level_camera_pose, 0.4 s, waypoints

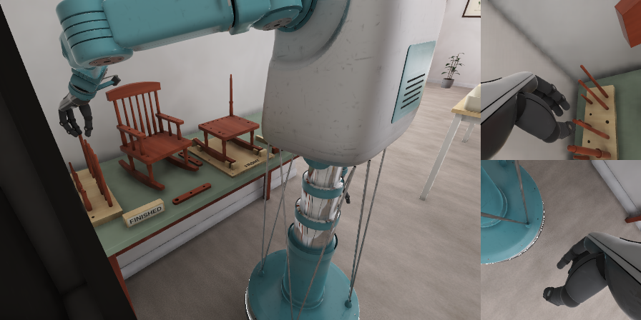R 452 718 900, 50 75 -44, -56 67 50, 24, tips 15 19 124, 16 74 126, 6 43 74. L -485 310 728, 0 100 0, 98 0 -20, 20, tips 15 -29 124, 24 -64 125, 6 -64 125. Base. Camera 1260, 0 49 87, 100 0 0
R613679475550575456444567550024t500500500i500500500m500500500 L379577432500600500598500480020t500500500i500500500m500500500 B500500500

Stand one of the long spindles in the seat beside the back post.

R613679475550575456444567550025t500500501m500500501 L379591432500600500598500480020
